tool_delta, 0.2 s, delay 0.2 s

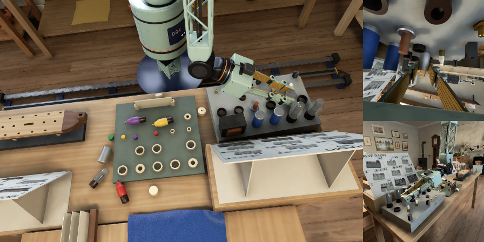R 327 765 504, 91 38 -18, 19 0 98, 36. Base. Camera 880, -7 88 47, 100 8 0

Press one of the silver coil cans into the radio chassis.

R509500503500500500464
